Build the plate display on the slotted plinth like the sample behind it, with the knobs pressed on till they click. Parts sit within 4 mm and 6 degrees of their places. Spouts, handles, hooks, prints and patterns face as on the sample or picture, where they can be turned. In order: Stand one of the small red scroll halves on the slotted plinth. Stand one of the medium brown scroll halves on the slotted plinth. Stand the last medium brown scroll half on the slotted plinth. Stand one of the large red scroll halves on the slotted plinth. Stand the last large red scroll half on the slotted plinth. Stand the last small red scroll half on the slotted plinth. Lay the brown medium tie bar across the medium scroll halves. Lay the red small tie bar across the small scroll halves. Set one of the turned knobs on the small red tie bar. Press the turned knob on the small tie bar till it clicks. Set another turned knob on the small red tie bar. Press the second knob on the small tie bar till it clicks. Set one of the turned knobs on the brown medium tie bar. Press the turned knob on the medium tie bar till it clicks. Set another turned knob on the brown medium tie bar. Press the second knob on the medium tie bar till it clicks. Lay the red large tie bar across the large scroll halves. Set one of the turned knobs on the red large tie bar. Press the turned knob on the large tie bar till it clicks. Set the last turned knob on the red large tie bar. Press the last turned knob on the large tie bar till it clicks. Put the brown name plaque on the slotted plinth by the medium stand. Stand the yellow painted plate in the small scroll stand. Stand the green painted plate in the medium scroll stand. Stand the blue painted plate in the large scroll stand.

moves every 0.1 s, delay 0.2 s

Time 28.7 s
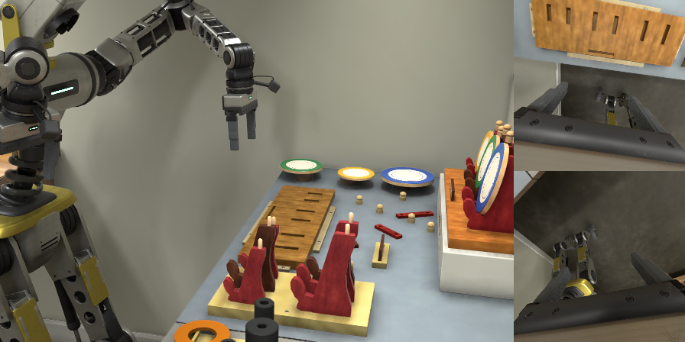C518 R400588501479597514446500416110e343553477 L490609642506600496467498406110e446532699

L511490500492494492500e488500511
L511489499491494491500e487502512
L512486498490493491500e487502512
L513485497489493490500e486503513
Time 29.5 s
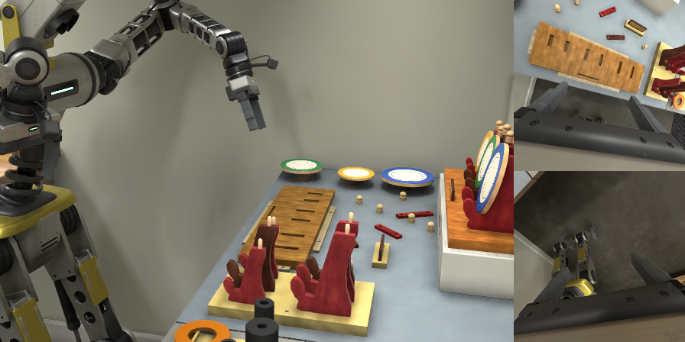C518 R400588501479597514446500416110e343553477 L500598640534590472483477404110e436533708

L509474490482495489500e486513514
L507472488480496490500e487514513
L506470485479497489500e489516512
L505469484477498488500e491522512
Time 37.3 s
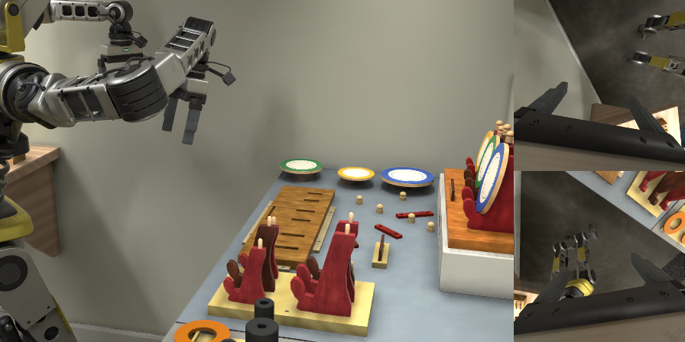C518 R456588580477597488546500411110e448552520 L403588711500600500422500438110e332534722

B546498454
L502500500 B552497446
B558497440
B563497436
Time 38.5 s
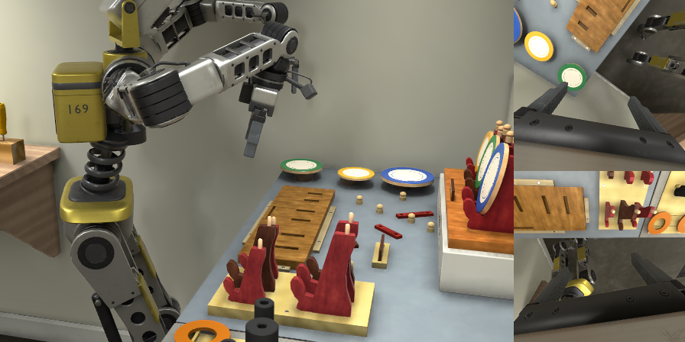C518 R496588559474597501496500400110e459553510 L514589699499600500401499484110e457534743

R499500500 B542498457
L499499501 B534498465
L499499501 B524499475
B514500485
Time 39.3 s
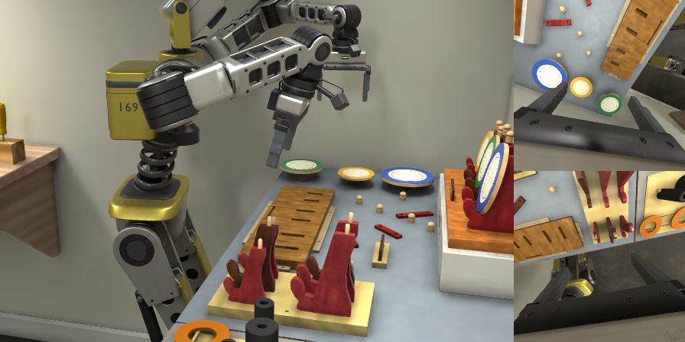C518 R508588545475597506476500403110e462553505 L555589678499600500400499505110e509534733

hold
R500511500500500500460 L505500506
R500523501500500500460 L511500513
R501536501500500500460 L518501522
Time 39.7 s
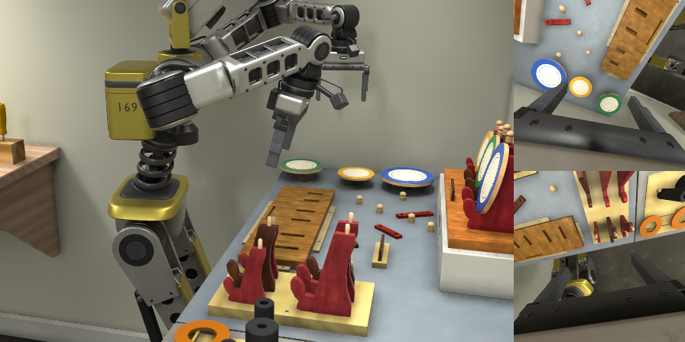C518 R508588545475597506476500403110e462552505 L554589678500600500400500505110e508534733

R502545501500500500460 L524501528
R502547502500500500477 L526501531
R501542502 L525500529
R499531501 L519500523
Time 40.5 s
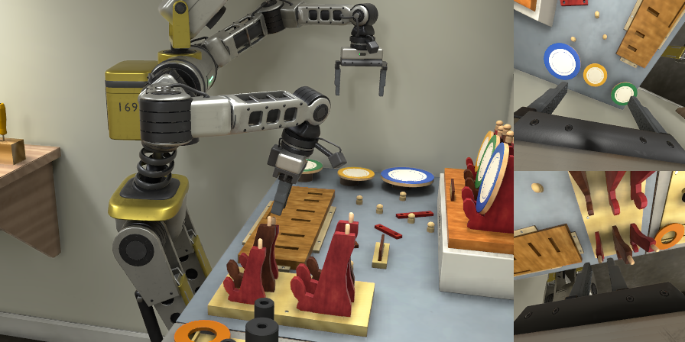C518 R508617546475597506476500403029e462560504 L570589697499600500400499505110e509538735

hold
hold
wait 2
R497508501
R495518502e498509498
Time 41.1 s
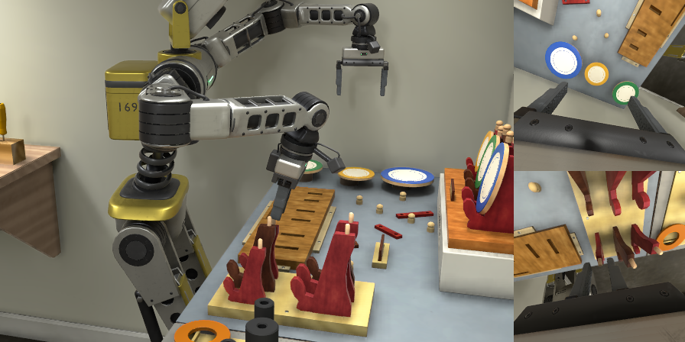C518 R508619546475597506476500403029e461560504 L571589698500600500400500505110e509538735

R493523502
R493524501
R494521501500501500500
R495518502
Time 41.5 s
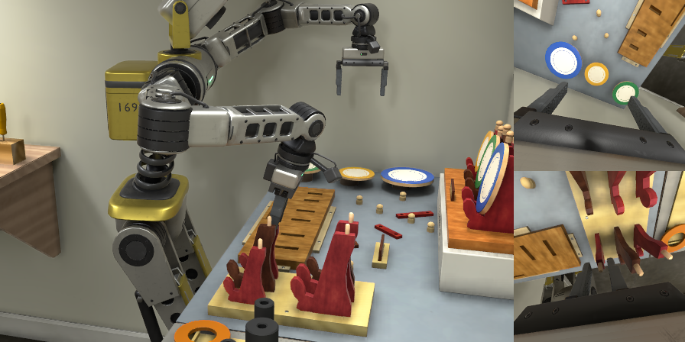C518 R506625547475597506476500403029e460563504 L571589698500600500400500505110e509539735

R497511501
hold
R500500500
R500500500500500500471
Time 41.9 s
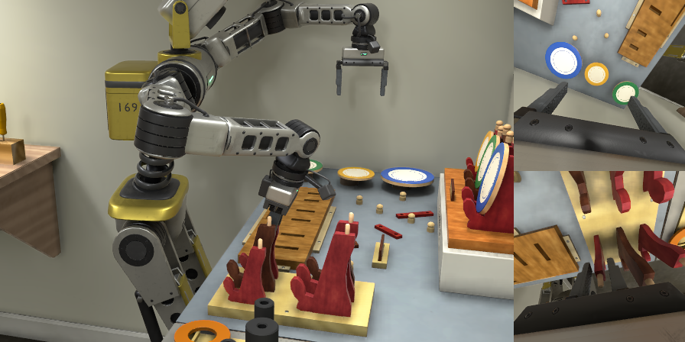C518 R504632547475597506475500403029e460564504 L571589698500600500400500505110e509538735

hold
R500500500
hold
R500498500
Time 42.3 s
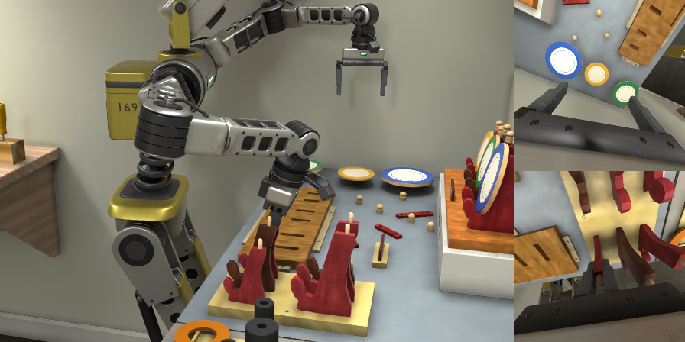C518 R504633547475597506475500403011e460564504 L571589698500600500400500505110e509538735

R500491500
R501484502
R504483510
R507486520
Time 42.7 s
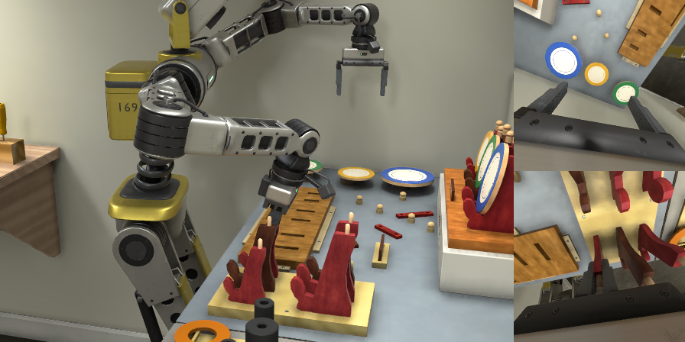C518 R504631547475597506475500403011e460564504 L571589698500600500400500505110e509538735

R512490534
R516493546
R518495552
R518496552
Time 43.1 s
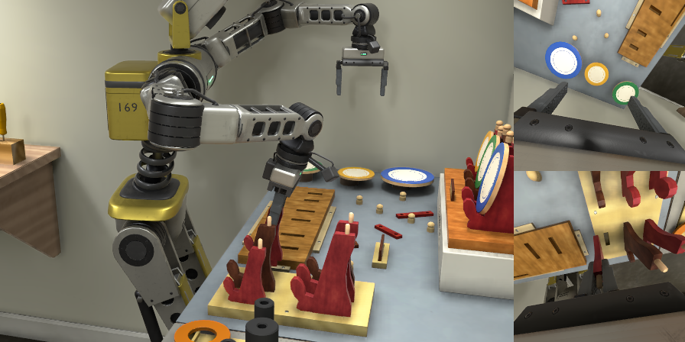C518 R507625556475597506475500403011e468560505 L571589698500600500400500505110e509538735

R518497552
R518497553
R518498553
R518498553e542492541
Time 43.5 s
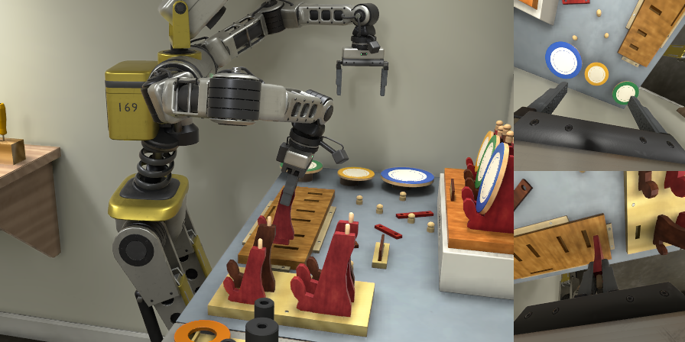C518 R515623578475597506475499403011e491553516 L571589698500600500400500505110e509538735

R517499553e538493544
R517498553
R517499553
R516500552501500500500
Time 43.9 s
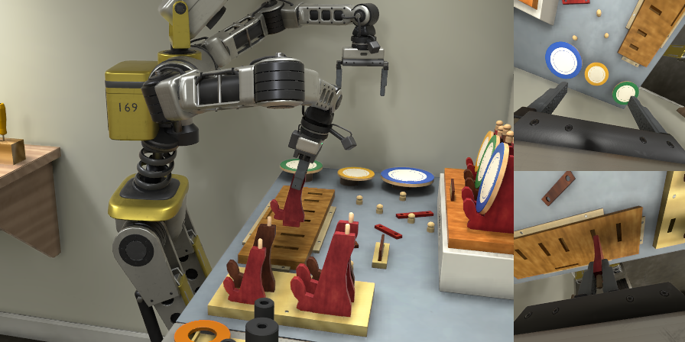C518 R522622601475597506475499403011e510550533 L571589698500600500400500505110e509538735

R516500552
R515499553
R515500553
R515501553
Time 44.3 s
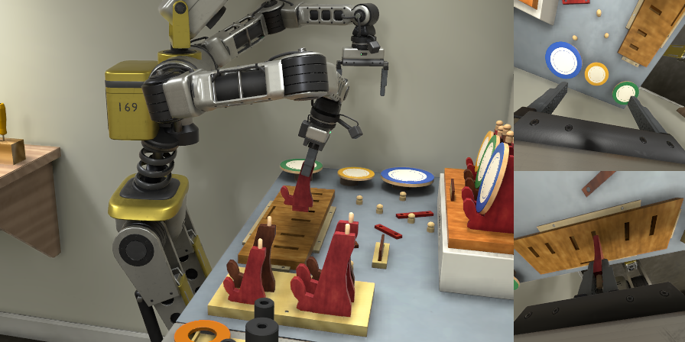C518 R529622624474596506475500403011e521551554 L571589698500600500400500505110e509538735

R514503550
R513505546
R510507534
R507508521
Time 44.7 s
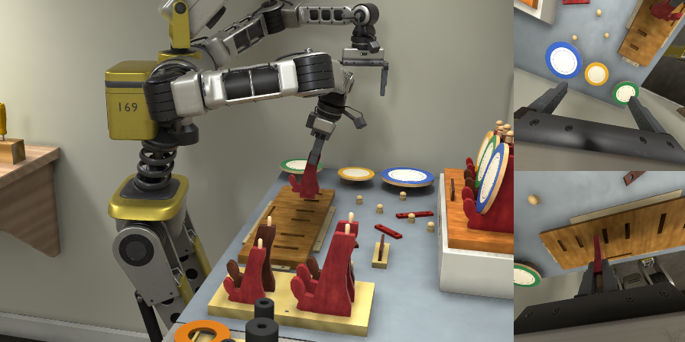C518 R535623647474596506475500403011e526554577 L571589698500600500400500505110e509538735

R505507509
R502506503
hold
hold
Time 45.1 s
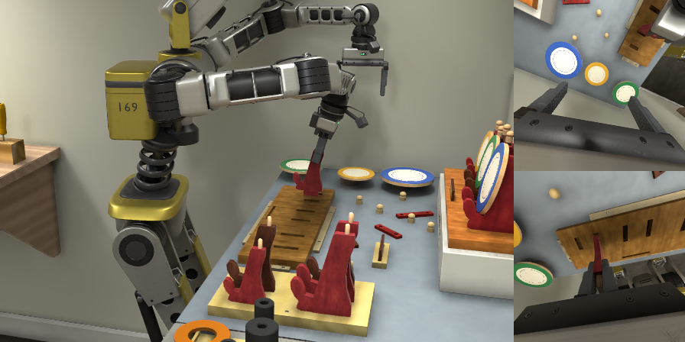C518 R538626658475597507475500403011e525558588 L571589698500600500400500505110e509538735

hold
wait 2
R501505499
R501509499
R501511499
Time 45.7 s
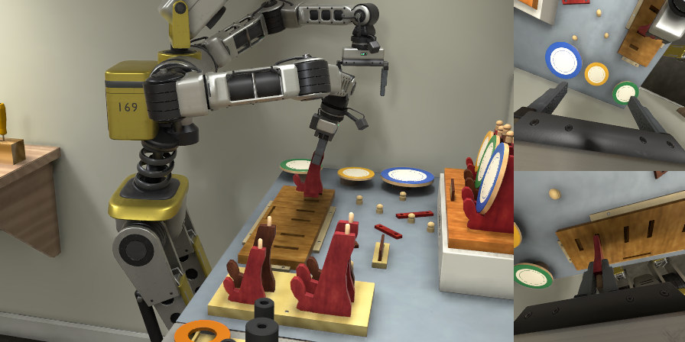C518 R538626658475597507475500403011e525558589 L571589698500600500400500505110e509538735

R500510500
R500511500
R500513500
R500511500
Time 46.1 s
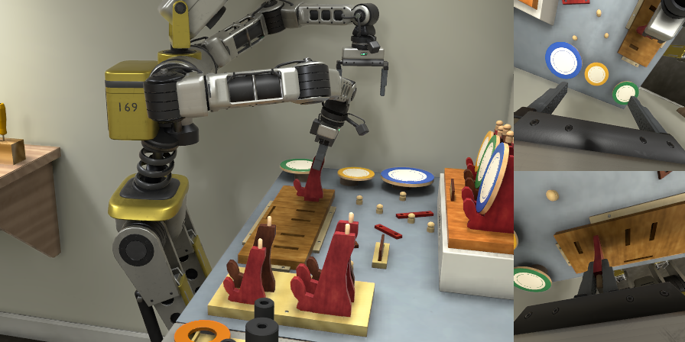C518 R538630658475597507475500403011e526561589 L571589698500600500400500505110e509538735

hold
hold
hold
R500506500500500499512
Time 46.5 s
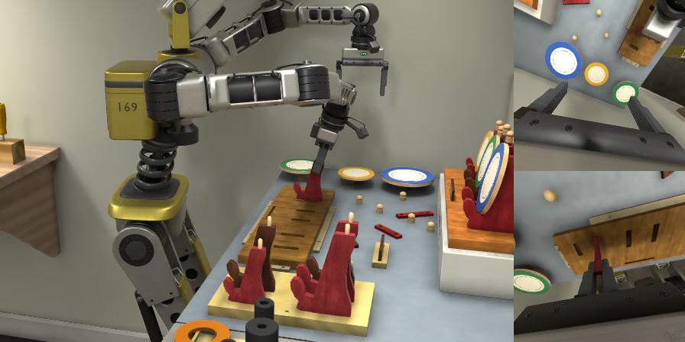C518 R538632658474596507475500403011e526562589 L571589698500600500400500505110e509538735

hold
hold
hold
R502493499
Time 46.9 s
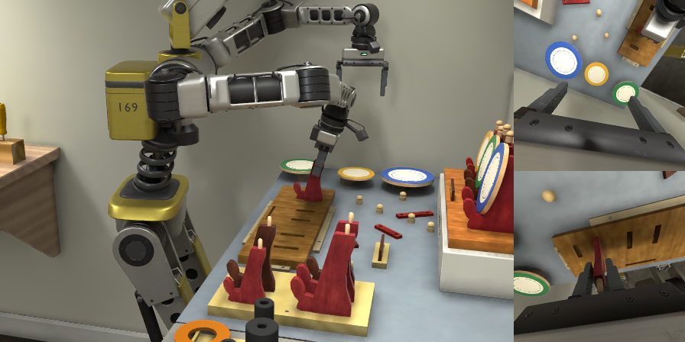C518 R538634658475597506475500403023e526563589 L571589698500600500400500505110e509539735

R504481498
R507471498
R508465498
R507468493500500500506
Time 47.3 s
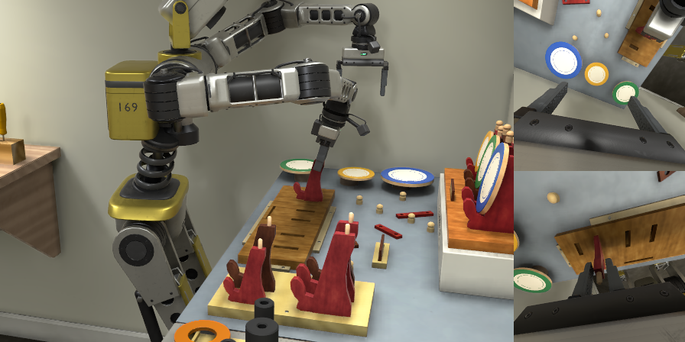C518 R539629657475597507475500403023e526561589 L571589698500600500400500505110e509538735

R505478484
R503487471499500499500
R502492456499500497500
R501495446499500497500e495485449
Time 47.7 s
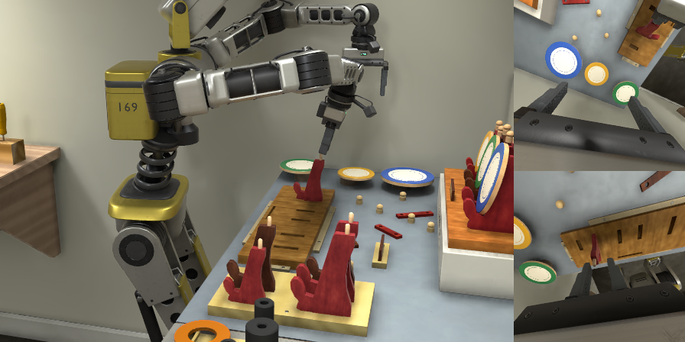C518 R542617652476597507475500403029e525554585 L571589698500600500400500505110e509538735

R500496443499500497500
R500496443499500497500
R500496444499500497500
R500496444499500497500
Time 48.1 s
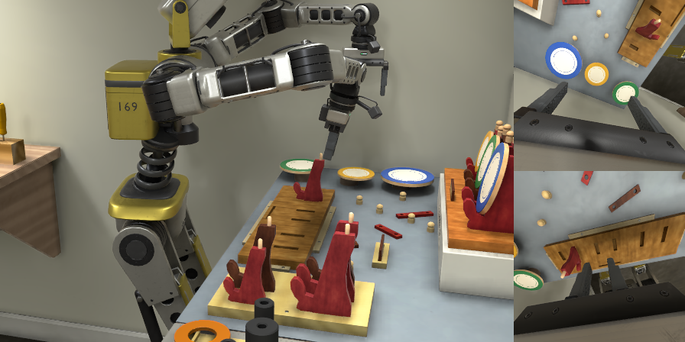C518 R542615629481598505475500403029e523548565 L571589698500600500400500505110e509538735

R501497443498500497500
R501497443498500497500
R501496444499500497500
R500496444499500496500
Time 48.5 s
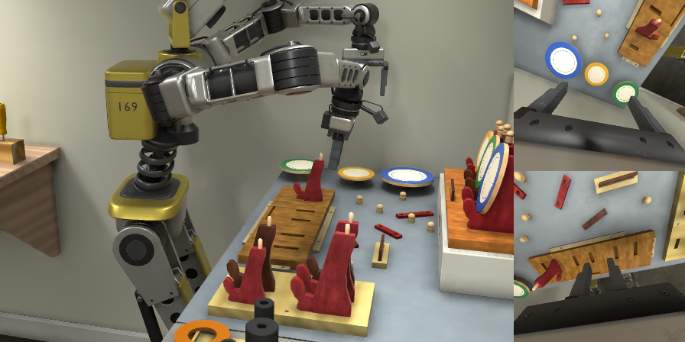C518 R543613605486599504475500403029e516546544 L571589698500600500400500505110e509538735

R500496444498500496500e468500465
R500496443498500497500e467502468
R500496443499500497500e467505471
R499496444499500497500e466507473
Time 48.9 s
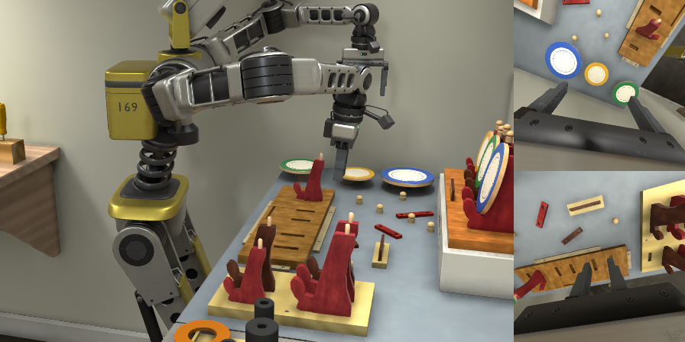C518 R543611580491600503475500403029e503547526 L571589698500600500400500505110e509538735

R499497444498499497500e467508477
R499498445498499497500e468509480
R499499447499500497500
R499502455499501497500
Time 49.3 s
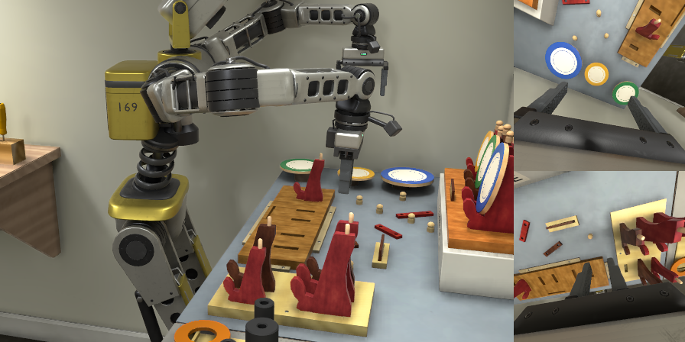C518 R543610556496600501476500403029e488550514 L571589698500600500400500505110e509538735

R499505468499500498500
R500506482499500499500
R500506492
R500505497
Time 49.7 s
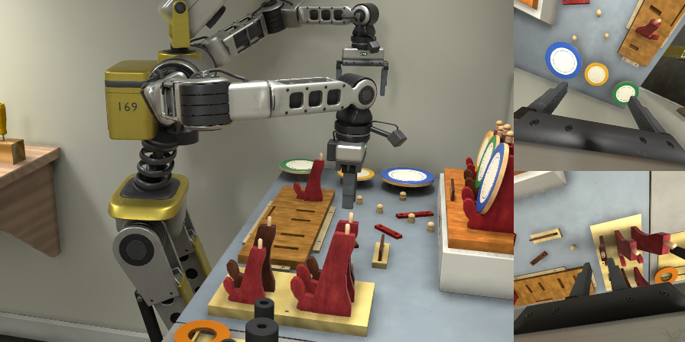C518 R542611539499600501476500403029e477554508 L571589698500600500400500505110e509538735

hold
hold
hold
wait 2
R500509501
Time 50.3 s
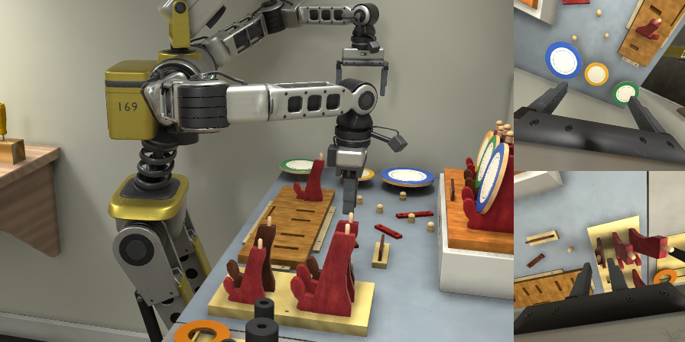C518 R542612537500600500475500403029e477555508 L571589698500600500400500505110e509538735

R500519501
R499524500
R499524500
R500523500
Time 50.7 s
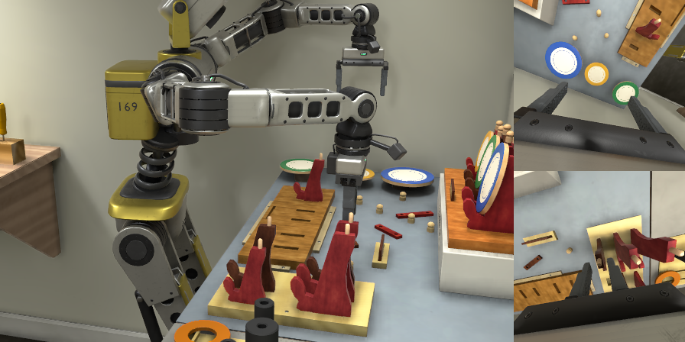C518 R542618538499600500475500403029e477556508 L571589698500600500400500505110e509538735

R500519500
R500511500
hold
hold
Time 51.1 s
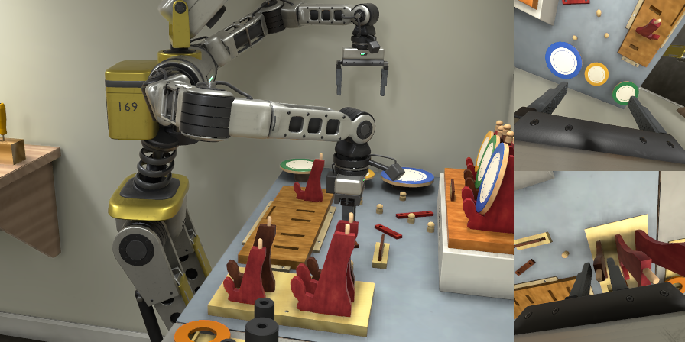C518 R542627537499600500475500403029e478559508 L571589698500600500400500505110e509538735

R500500500500500499471
hold
hold
hold
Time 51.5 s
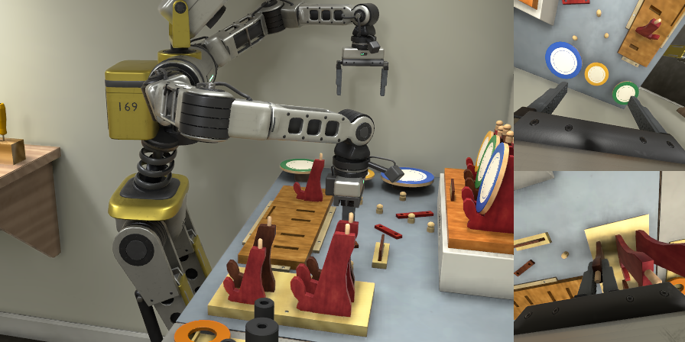C518 R542627537500600500475500403011e478559508 L571589698500600500400500505110e509538735

R500498500
R500491500
R500484501
R500483509e503493502
R499486520e507490504
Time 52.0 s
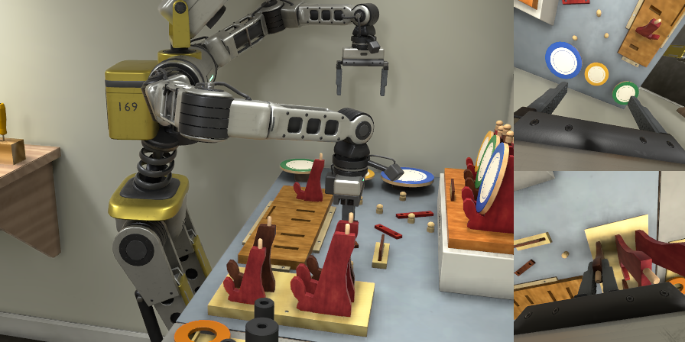C518 R542625537500600500475500403011e477559508 L571589698500600500400500505110e509538735

R497490535
R496493547
R496495553500500501500
R496497554
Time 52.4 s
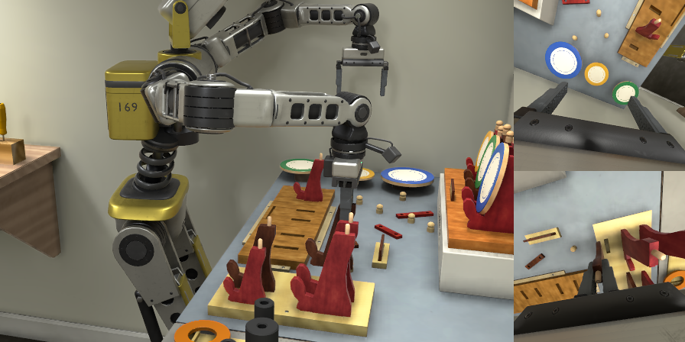C518 R541619546501600500475500403011e480555509 L571589698500600500400500505110e509538735

R496498554e530488520
R496498554
R496497554
R496498554
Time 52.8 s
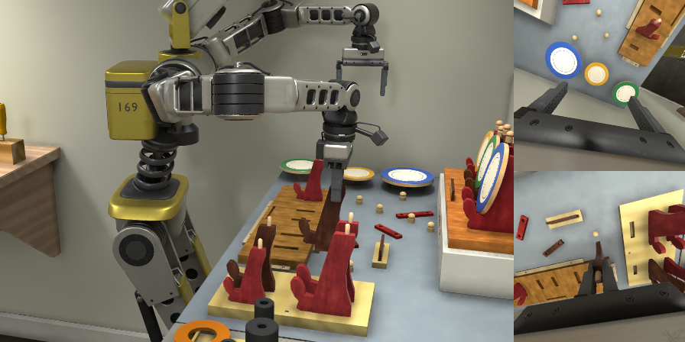C518 R540618569500600500475500403011e492551517 L571589698500600500400500505110e509538735

R496499554
R497499554e530491537
R497499554e528491541
R497499554
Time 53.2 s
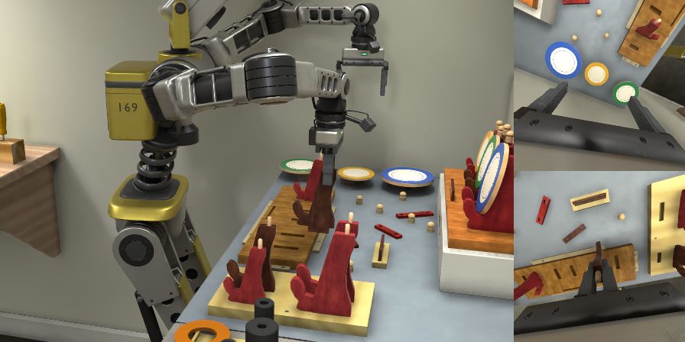C518 R538617592500600499475499403011e506547530 L571589698500600500400500505110e509538735

R496500554
R496500553
R496502551
R496504546
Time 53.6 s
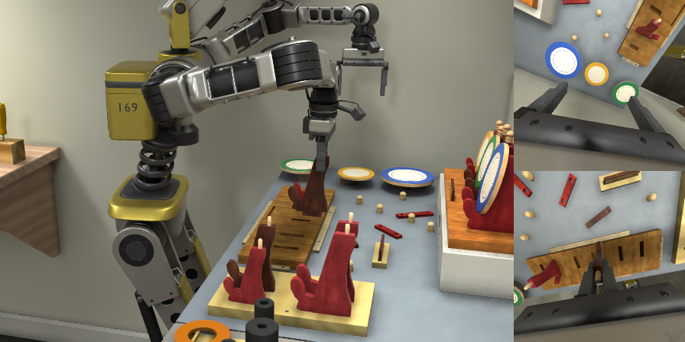C518 R536617616500600500475499403011e517545549 L571589698500600500400500505110e509539735

R497506534
R499507521
R500507510
R500506504
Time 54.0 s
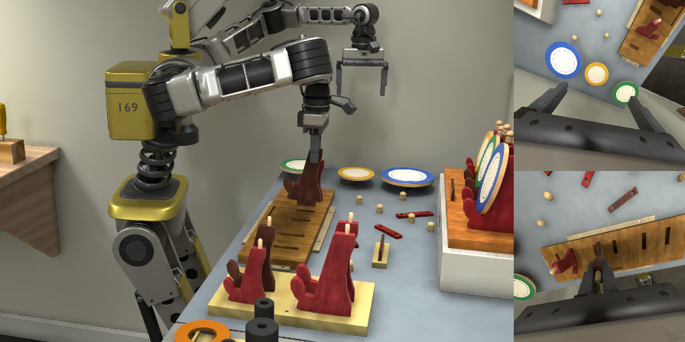C518 R534618635500600499475499403011e523546567 L571589698500600500400500505110e509539735

R500503501
hold
hold
hold
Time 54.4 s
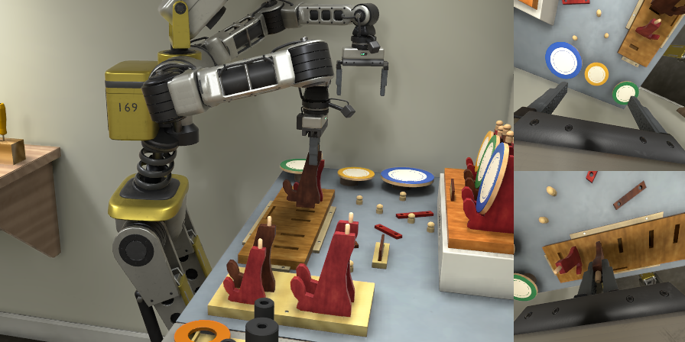C518 R534621638500600500475500403011e524547569 L571589698500600500400500505110e509539735

hold
R500505500
R500509500
R500511500
R500510499
R500511500
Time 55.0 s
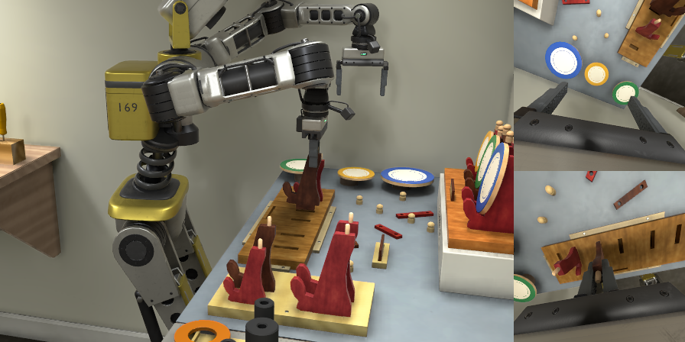C518 R534623638500600500475500403011e524548570 L571589698500600500400500505110e509539735

R500513500
R500512500
hold
hold
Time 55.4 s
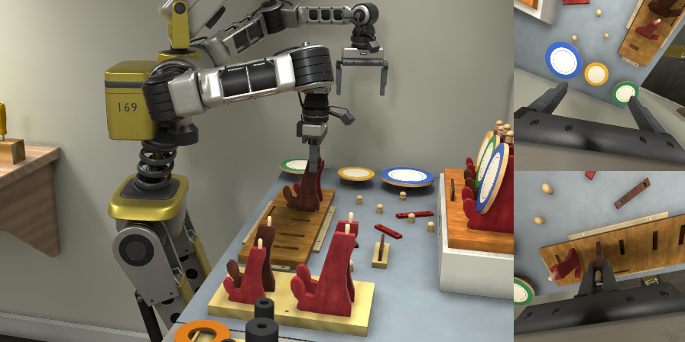C518 R534626638500600500475500403011e525550570 L571589698500600500400500505110e509538735

hold
R500508499
R500510499
hold
hold
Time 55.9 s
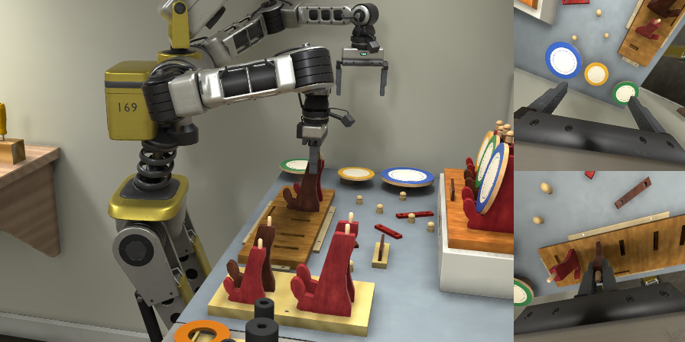C518 R534627638500600500475500403011e525551570 L571589698500600500400500505110e509539735

R500504500
R499501500500500500512
R499500500
hold
hold
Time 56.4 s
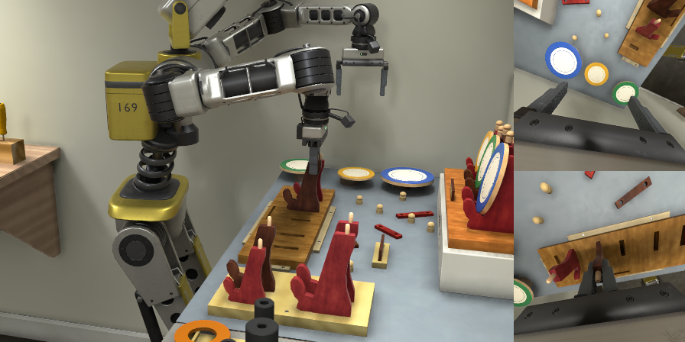C518 R534627638499600500475500403022e525551570 L571589698500600500400500505110e509539735

R501498499
R501489499
R500478500
R500469501
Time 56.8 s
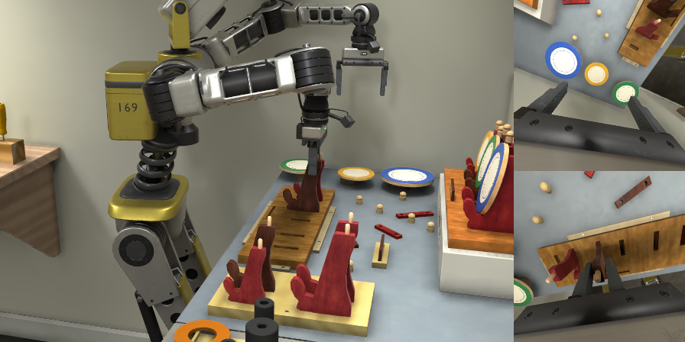C518 R534627638500600500475500403023e525551570 L571589698500600500400500505110e509539735

R499467499500500500506
R498474492e494484491
R495484482e493487483
R491491468
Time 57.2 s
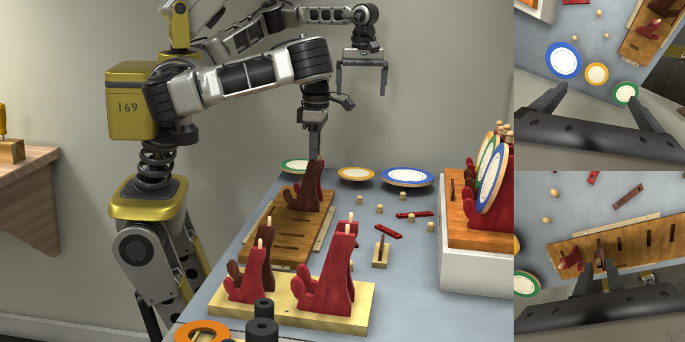C518 R534615638500600500475500403025e523545568 L571589698500600500400500505110e509538735

R488494456
R486496450
R485498449
R485498449
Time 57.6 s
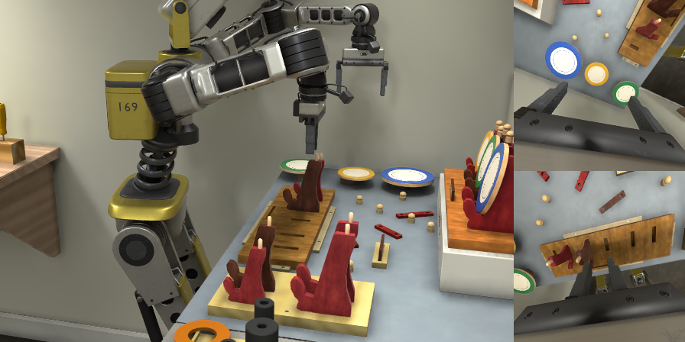C518 R531610625500600501475500403029e519541555 L571589698500600500400500505110e509538735

R486498449
R486498449499500500500
R486499449e461507458
R486499450e456509459
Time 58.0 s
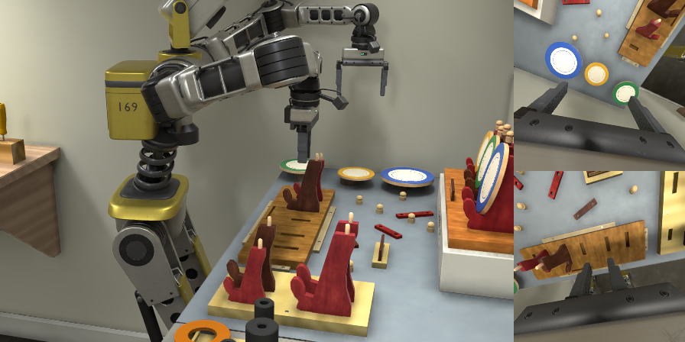C518 R525609603500600501475501403029e507542534 L571589698500600500400500505110e509538735

R485499449
R485499449
R484500450
R484500450
